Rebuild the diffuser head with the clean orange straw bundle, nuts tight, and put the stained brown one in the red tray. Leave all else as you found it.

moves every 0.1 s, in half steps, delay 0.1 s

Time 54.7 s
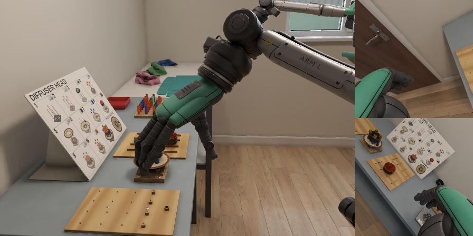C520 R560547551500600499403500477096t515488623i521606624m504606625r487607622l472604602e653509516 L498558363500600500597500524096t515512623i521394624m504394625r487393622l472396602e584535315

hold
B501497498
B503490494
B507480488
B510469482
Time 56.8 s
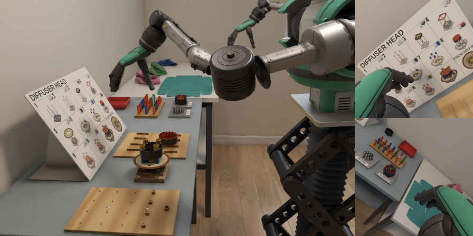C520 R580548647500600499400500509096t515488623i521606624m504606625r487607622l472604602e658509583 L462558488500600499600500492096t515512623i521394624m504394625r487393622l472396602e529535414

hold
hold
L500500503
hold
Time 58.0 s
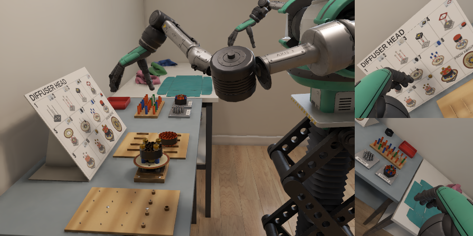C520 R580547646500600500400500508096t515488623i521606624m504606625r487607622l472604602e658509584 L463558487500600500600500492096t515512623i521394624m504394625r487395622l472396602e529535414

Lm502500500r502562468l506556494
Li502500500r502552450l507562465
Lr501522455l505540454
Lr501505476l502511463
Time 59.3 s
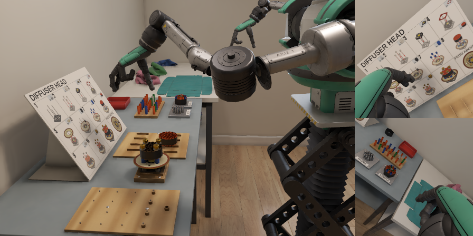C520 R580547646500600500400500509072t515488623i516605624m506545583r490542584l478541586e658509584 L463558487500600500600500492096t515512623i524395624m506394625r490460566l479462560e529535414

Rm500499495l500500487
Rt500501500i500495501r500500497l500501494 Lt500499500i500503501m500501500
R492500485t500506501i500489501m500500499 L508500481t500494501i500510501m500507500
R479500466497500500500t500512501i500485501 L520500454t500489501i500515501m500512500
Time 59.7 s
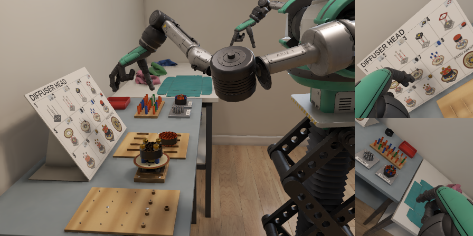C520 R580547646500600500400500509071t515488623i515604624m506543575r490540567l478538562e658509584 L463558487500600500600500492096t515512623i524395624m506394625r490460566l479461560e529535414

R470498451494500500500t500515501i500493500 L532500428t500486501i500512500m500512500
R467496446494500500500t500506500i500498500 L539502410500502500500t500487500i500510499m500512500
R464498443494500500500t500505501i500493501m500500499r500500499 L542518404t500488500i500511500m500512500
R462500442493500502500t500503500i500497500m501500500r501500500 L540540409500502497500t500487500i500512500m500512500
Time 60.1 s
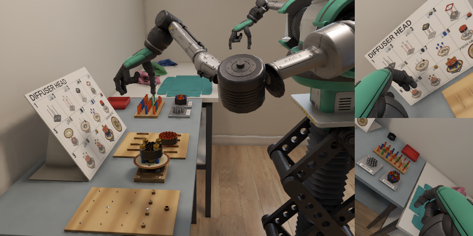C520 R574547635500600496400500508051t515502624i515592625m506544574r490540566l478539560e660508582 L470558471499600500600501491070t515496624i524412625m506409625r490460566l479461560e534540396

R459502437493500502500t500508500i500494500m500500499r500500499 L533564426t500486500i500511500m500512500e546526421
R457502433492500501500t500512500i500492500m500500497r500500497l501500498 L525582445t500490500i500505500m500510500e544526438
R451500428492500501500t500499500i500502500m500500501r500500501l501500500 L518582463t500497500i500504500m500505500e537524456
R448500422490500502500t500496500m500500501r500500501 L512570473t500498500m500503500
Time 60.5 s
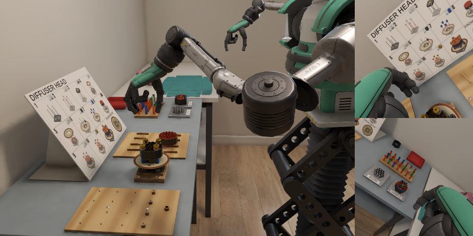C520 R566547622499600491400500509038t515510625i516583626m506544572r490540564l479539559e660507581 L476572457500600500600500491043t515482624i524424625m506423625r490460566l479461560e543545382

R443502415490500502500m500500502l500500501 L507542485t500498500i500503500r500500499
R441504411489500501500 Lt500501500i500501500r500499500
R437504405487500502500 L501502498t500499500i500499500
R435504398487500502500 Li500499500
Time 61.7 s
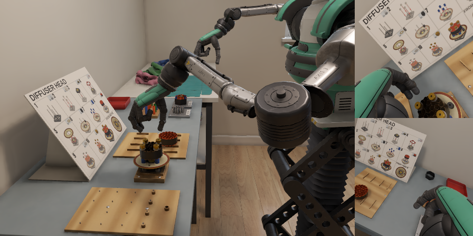C520 R524552554497593463400500508047t515504625i515589625m506544574r490540566l479539559e627505600 L478580455500600500600500491041t515481624i524425625m506425625r490460566l479461560e546547380

R425522384479500503500
R427524388479500503500
R430528391479502503500
R433530396481502504500e389566485
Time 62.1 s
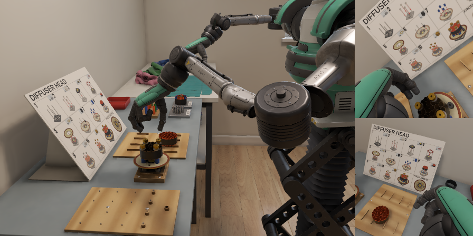C520 R511556533496587451400500508047t515504625i515589625m506544574r490540566l479539559e608515603 L477580455500600500600500491041t515481624i524425625m506425625r490460566l479461560e546547380

R438532403482502503500e399556477
R441532408482502503500
R445536417482502503500
R451536425482500503500
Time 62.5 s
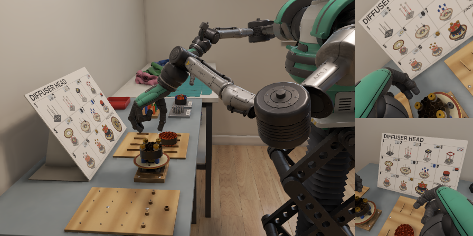C520 R497563508495578438400500509047t515504625i515589625m506544574r490540566l479539559e583531596 L477580455500600500600500491041t515481624i524425625m506425625r490460566l479461560e546547380

R455538433482500503500
R459540440482502503500
R464540446482502503500
R469540453485502503500
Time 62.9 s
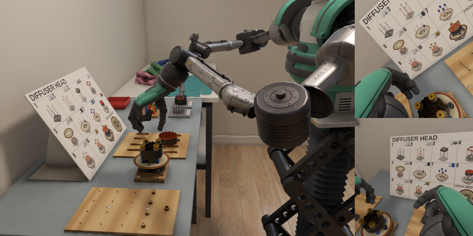C520 R489570494494568427400500508047t515504625i515589625m506544574r490540566l479539559e574541588 L477580455500600500600500491041t515481624i524425625m506425625r490460566l479461560e546547380

R474540460485502503500
R477538465485502503500
R480536470486500501500
R485534474487500502500
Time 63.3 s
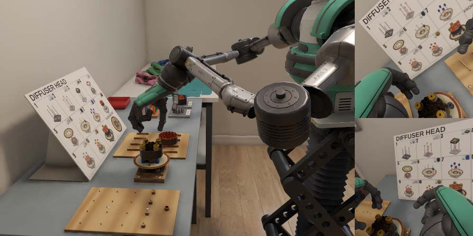C520 R483577485493559420400500509047t515504625i515589625m506544574r490540566l479539559e570548582 L477580455500600500600500491041t515481624i524425625m506425625r490460566l479461560e546547380

R487532478487500502500
R490530481489502501500
R492528485492502501500
R495526488493500502500
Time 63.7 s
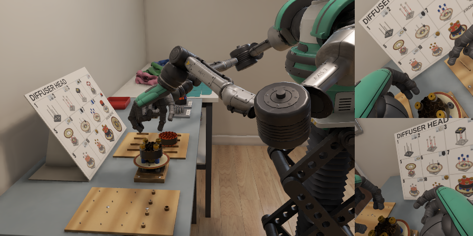C520 R481584480492552415400500509047t515504625i515589625m506544574r490540566l479539559e569554578 L477580455500600500600500491041t515481624i524425625m506425625r490460566l479461560e546547380

R495522490494500500500
R496520489
R496520492e495504490
R498518493
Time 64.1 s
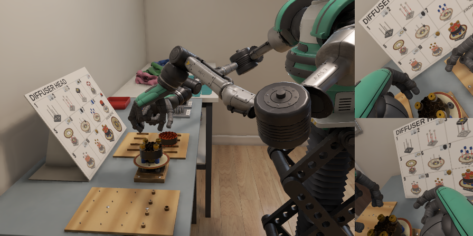C520 R480588478492550414400500509047t515504625i515589625m506544574r490540566l479539559e569556575 L477580455500600500600500491041t515481624i524425625m506425625r490460566l479461560e546547380

R498516496
R501516496
R500510497
hold
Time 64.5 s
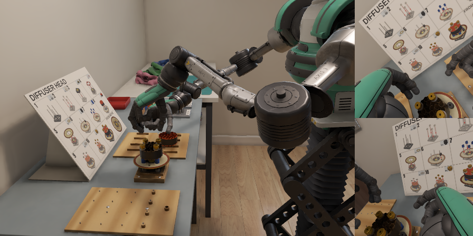C520 R480592477492550414400500509047t515504625i515589625m506544574r490540566l479539559e568557574 L477580455500600500600500491041t515481624i524425625m506425625r490460566l479461560e546547380

hold
R500504500
R500510500
hold
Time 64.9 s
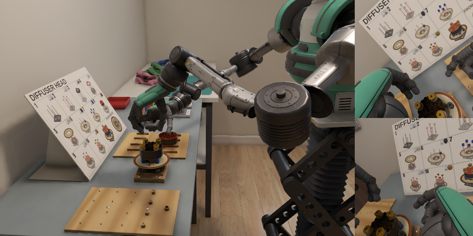C520 R479593477492550414400500509047t515504625i515589625m506544574r490540566l479539559e568557574 L477580455500600500600500491041t515481624i524425625m506425625r490460566l479461560e546547380

R501502498
hold
hold
R497504485 L502500501502522501500t500497500i500503500m501503500
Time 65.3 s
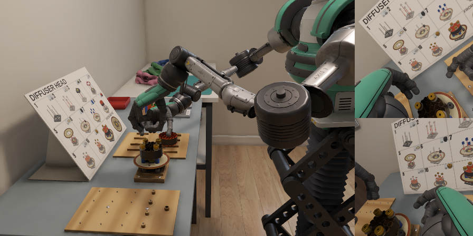C520 R479594476492550414400500509047t515504625i515589625m506544574r490540566l479539559e568558574 L477580455500600500600500491041t515481624i524425625m506425625r490460566l479461560e546547380

R496510468 L503502503502548501500t500495500i500505500m501505500
R496520449 L505504504500570500500i500505500m500505500
R495526441502500501500 L505504504500584500500t500496500i500505500m500505500
R495526444 L506502505502592501500t500496500i500504500m500504500
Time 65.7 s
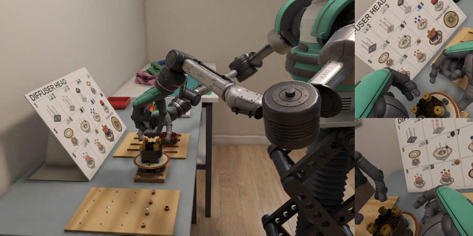C520 R479597467492550414400500509047t515504625i515589625m506544574r490540566l479539559e567563566 L479581456500600499586499448031t515476624i524431625m506430625r490460566l479461560e548545375

R496524455 L506502505502594501500t500497499i500502499m500502499r500500499
R498520472 L506502505502594501500t500499500i500501500m500502500
R499514486 L505502507503594500500t500498500i500501500
R498512496 L505504507501594498500t500493499i499504500m500504499r500499498l500500498
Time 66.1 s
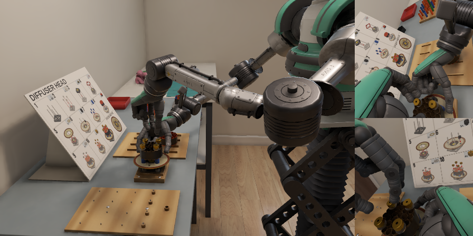C520 R478601460492550414400500509047t515504625i515589625m506544574r490540566l479539559e566567559 L480582457500600500535500406026t515474624i524433625m506433625r490460566l479461560e546544377

R500512500 L506504508500596500500t500499500i500501500m500501500r500500501l500501500
R502512501 L506504508502596501500m500499500r500500501l500500501
R502510501 L506504508502596501500m500498501l500500501
L508506506499594502500i500499500
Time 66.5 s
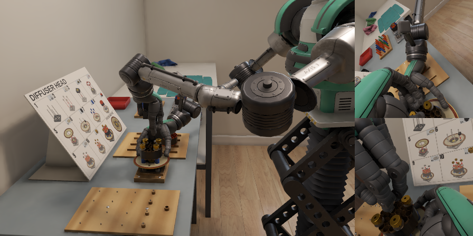C520 R478604460492550414400500509047t516504625i515589625m506544574r490540566l479539559e566568558 L481583458500600501476501403022t515472624i524435625m506434625r490460566l479461560e540543386

L508508506499590502500
Rt498500500 L505514504499572502500
Rt497500500 L503516503500548500500
Ri499499500 L502512501497524500500
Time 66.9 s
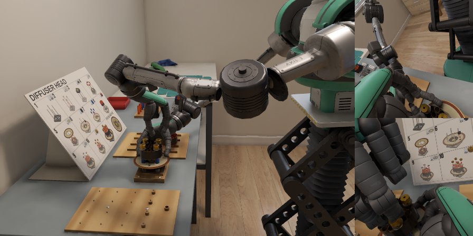C520 R478604461492550414400500509047t517504625i516589625m506544574r490540566l479539559e566568558 L482585459500600501427500431024t515473624i524434625m506433625r490460566l479461560e533540402

L500504500
Rt496500499 L498500499500502500500
Rt496500499
L500500500500500500500
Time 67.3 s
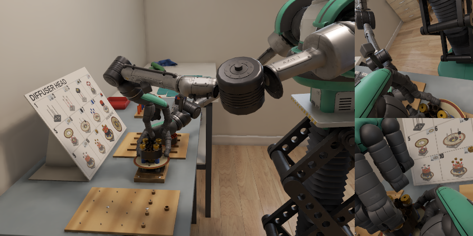C520 R478604460492550414400500509047t517504624i515589625m506544574r490540566l479539559e566568558 L482586459500600501423501437024t515473624i524434625m506433625r490460566l479461560e531539406

Rt495500500
R500504500
R500508500t495501500
hold
hold
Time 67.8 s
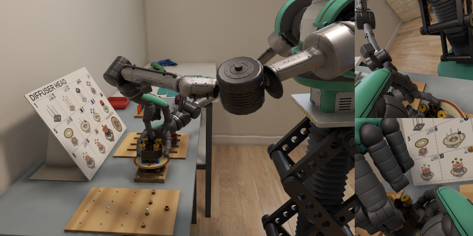C520 R478604460492550414400500509047t517504624i515589625m506544574r490540566l479539559e566568558 L482586459500600500423500437024t515473624i524434625m506433625r490460566l479461560e531539406

L500506500
L500512500e501498496
Rt494501500 L500516500
Ri499500500 L501516498
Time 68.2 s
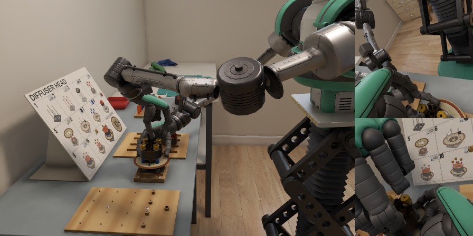C520 R478604460492550414400500509047t517504624i515589625m506544574r490540566l479539559e566568558 L483588460500600500423500437024t515473624i524434625m506433625r490460566l479461560e531539406

L501516498
Rt493501500 L500514500t500497500i500502500m500503500
L500510500t500495500i500504500m500505500
Rt493501499 Lm500505500
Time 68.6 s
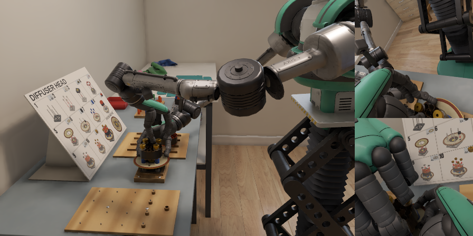C520 R478604460492550414400500509047t517504625i515589625m506544574r490540566l479539559e566568558 L483591460500600500423500437022t515471624i524435625m506435626r490460566l479461560e532540406

Lt500496500i500504500m500506500
Lt500496500i500504500
Lt500501500i500504500
Ri499500500 Lt500497499i500500499m500501499r500500499
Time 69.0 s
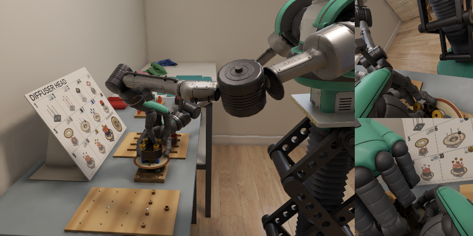C520 R478604460492550414400500509047t516504624i515589625m506544574r490540566l479539559e566568558 L483591459500600500423500437012t515468625i524440625m506441626r490460566l479461560e532541406

Lt501492497i499501499m500503498r500500498l500500498
Lt501490497i499501499m500504498r500500497l501500497
Rt494501500 Lt500494498i500501500m500502499r500500497
Lt500493499i500501500m499503499r500500497l501499497
Lt500492498i500502500m499504498r500500497
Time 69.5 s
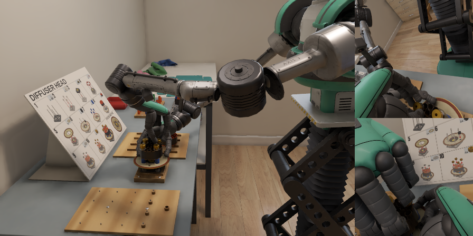C520 R478604460492550413400500509047t516504624i515589626m506544574r490540566l479539559e566568558 L483591459500600500423500437010t515466624i523441624m507442625r490460563l479461557e532541406

Rt495502501 Lr500500497l500500498
Lt501490497i500503499m500505498r500500497l500500498
Rt496502500 L499500502500472500500t501489497i500503499l500500498
L499500502500426500500t501487496i499504499m500506498r500499497l500499498
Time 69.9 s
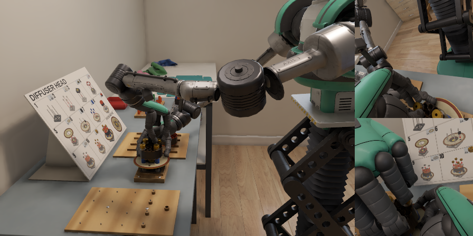C520 R478604460492549413400500509047t516504625i515589626m506544574r490540566l479539559e566568558 L483591460500600500424500436009t515466624i523442624m506442625r490460560l479460554e533541404

Rt498503500i500496500 L500500497500394500500l500499498
Rt498509500i500489500m500500497r500500497l500501498 L500500497502384501500t502487496i499504499e556526393
Rt499514500i501485500l501500497 L500500500502386501500i499505498r499499499
Rt498511500i500490500m500500497r500500497l501500497 L500500500503388500500l500499499
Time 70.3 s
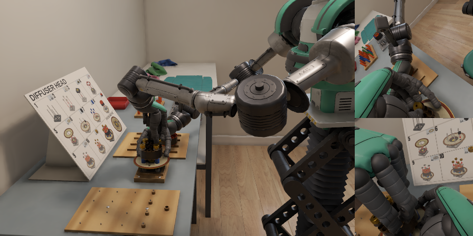C520 R478604460492550414400500509041t518508625i516584626m506544573r490540564l479539558e566568558 L482591459500600499486499401008t515465624i523442625m506443625r491459557l478459552e543547384

Rt498503500i500499500m500500497r500500497l501501498 L500500500503390500500
Rt497505499i499495499m500500497r500500497l500500498 L500500500502392501500r500499499e536510460
Rt497503499i499497499m500500497l500500498 L500500503500394500500
Rt497502499r500501498l500500498 L499500502501392498500
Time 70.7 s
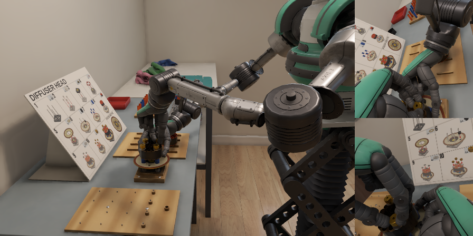C520 R478604460492550414400499509034t518513625i516580626m506544569r490540561l479540555e566568558 L483591459500600499559500420008t515465624i523442625m506443625r490458556l478458551e551549375

Rt497501500i499498500r500501500l500501500 L499500502501390498500
Rt497501500i499499500m500500501r500501501l500500501 L499500502500386500500
Rm500500502r500500502l500500502 L497500503497384500500
Rt497500500m500500503r500500502l500499502 L496500502497382500500
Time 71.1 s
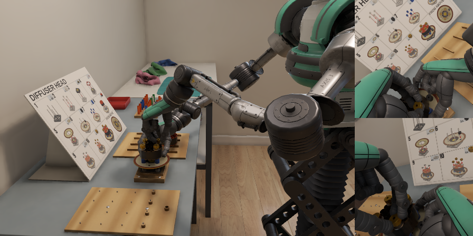C520 R478604460492550414400499509034t518512624i516579625m506544568r490541561l479540555e566568558 L483591459500600501599500485008t515465624i523442625m506443625r490458556l478458551e549555384

Rr500500502 L497498500498390499500e470526595
Ri499499500m500500502l501500501 L497498500498414499500
Rr500500501l501500501 L497500500497436500500
Rr500500501 L498500499496446499500
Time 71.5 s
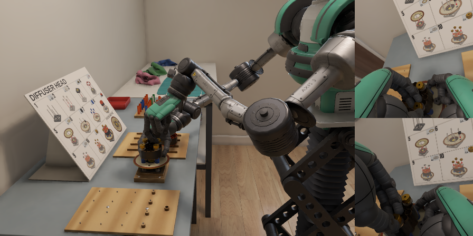C520 R478604460492550414400499509034t518513624i516580625m506544571r490541563l479539557e566568558 L482591460499600501586500552008t515465624i523442624m506443625r490458556l478458551e544560400

Rm500500501 L499500502498448499500e468472538
L500502503500440497500e435406518
L498502499500426497500e421362522
L498500493498412496500e436366545
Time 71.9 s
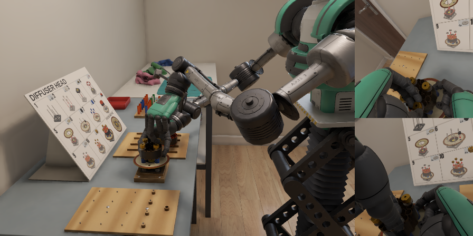C520 R478604460492550414400499509034t518512624i516580625m506544572r490541564l479539557e566568558 L483591460499600501558500581007t515464624i523442625m506442625r490458556l478458551e534545405

L498498493498398496500e456392568
Rl500500501 L497498495500386497500e474420577
L497498495500382497500e485446579
L497498495500390497500t502490497i499504499m500503499r500499500e496468567
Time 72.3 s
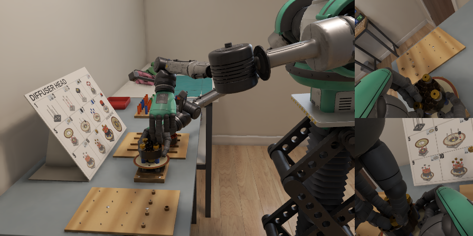C520 R478604460492549413400499509034t518512624i516580625m506544572r490541564l479539558e566568558 L483591460499600500500500600007t515465624i523442624m506443625r490458556l478458551e528530416

L498498496500428497500t501497499i500501500m500501500
L498498496500470500500t500501500i500499500m500499500r500501500
Li500498500r500501500
Lt501501500i500497500m500498500
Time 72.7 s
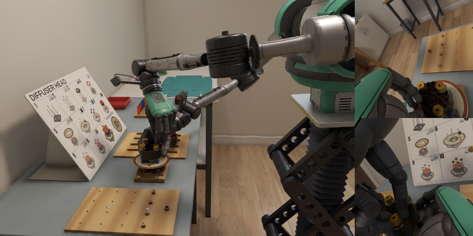C520 R478604460492550414400499509035t518512624i516580625m506544572r490541564l479539558e566568558 L482591460499600500449500586010t514467624i523442624m506442625r490458556l478458551e527526424

Lt501501500i500497500m500497500
Lt501502500i500497500m500496500
Lt501502500i500499500
Lm500499500
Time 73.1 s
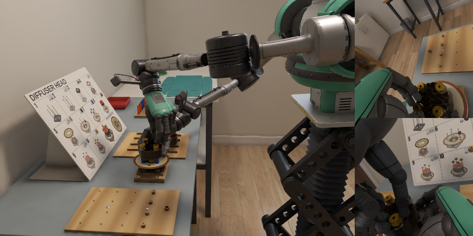C520 R478604460492550414400499509035t518512624i516580625m506544572r490541564l479539558e566568558 L482591459499600500449500586016t515469624i523438624m506439625r490458556l478458551e527526424

Lt500501500i500499500m500498500r500500503l501502502
Li500498501m500498500r500501503l501503503
Lr500501507l500502505
Lt500501500i501498501m500498500l500501504
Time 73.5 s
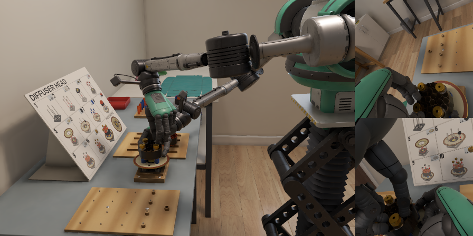C520 R478604460492550414400499509035t518512624i516580625m506544572r490541564l479539558e566568558 L482591459499600500449500586019t515470624i523436625m506436625r490460560l479461554e527526424

hold
Lr500500502l501500502
L500500500500508500500r500500502e497490500
L499500502500546500500r500500502l500500502e496470483
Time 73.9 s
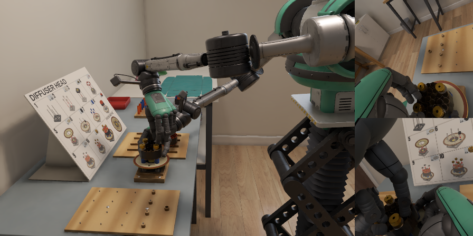C520 R478604460492550414400499509035t518512624i516580625m506544572r490541564l479539558e566568558 L482591459499600500451500587021t515471624i524436626m506435625r490460564l479461557e527526424

L499500502500588500500r500500502l500500502
L500502500498610499500e496458449
L501500498498614499500
L500498500498616499500
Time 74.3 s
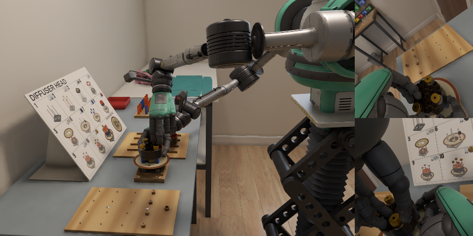C520 R478604460492550414400499509035t518512624i516580625m506544572r490541564l479539558e566568558 L482591460499600500519500598021t515471624i524436626m506436625r490460566l479461559e526517415

L502500501501616498500
L500502500501614498500m501499501
L501500498500614500500e522472412
L503500500500616500500
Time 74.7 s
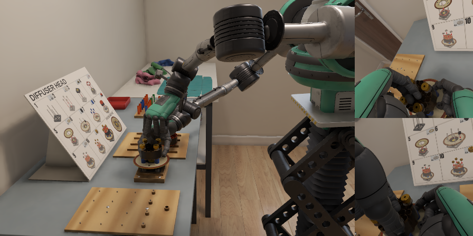C520 R478604460492550414400499509035t518512624i516580625m506544572r490541564l479539558e566568558 L482591460500600500585500552021t515471624i524436626m507435625r490460566l479461559e530511398

L503498500500616500500e536478410
L500498500501614498500
L498498499503612500500e537482434
L500502497503598500500
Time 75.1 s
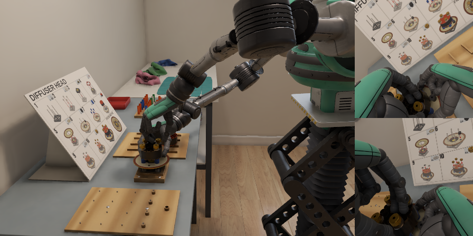C520 R478604460492550414400499509035t518512624i516580625m506544572r490541564l479539558e566568558 L483591460500600499596500473021t515471624i524436626m507435625r490460566l479461559e537507382

L498500499503580500500
L497500497501570498500
L496498499500564500500
L494498500502560501500e501512496
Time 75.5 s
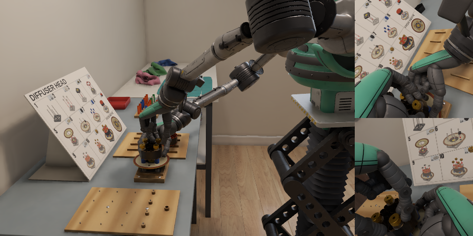C520 R478604460492550414400499509035t518512624i516580625m506544572r490541564l479539558e566568558 L483591459501600499573499431021t515471624i524436626m507435625r490460566l479461559e540505378

L496498502502556501500e504550483
Re499500502 L498500499500556500500e504570483
L500502497500566500500e501582493
L497498500500580500500e494584513
